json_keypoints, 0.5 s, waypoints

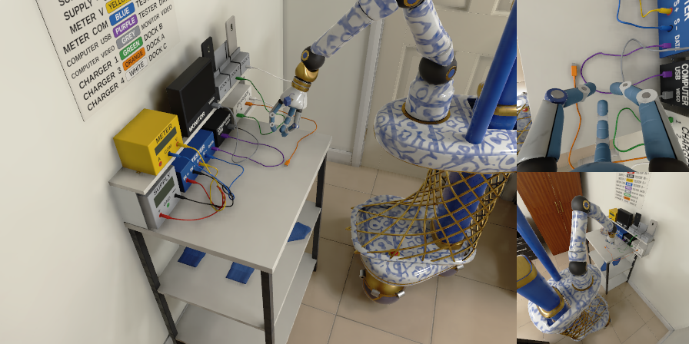R 552 148 918, 38 32 -87, 67 -75 1, 25, tips 0 -20 147, 17 11 147, -18 10 147. Base. Camera 467 1266 1749, 11 -73 -67, -99 -11 -4
{"arm": {"points": [506.6, 109.5, 1022.0, 537.2, 165.2, 917.8, 567.1, 131.6, 918.3], "thumb": [0.0, -20.4, 146.9], "index": [17.5, 10.7, 147.1], "middle": [-18.0, 9.9, 146.9]}, "base": [0.0, 0.0, 0.000]}

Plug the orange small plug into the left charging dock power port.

{"arm": {"points": [503.3, 129.8, 1027.9, 527.8, 200.8, 931.5, 537.4, 159.2, 914.3], "index": [17.4, 10.7, 147.1], "middle": [-18.9, 10.6, 146.9]}, "base": [0.2, -0.1, 0.000]}
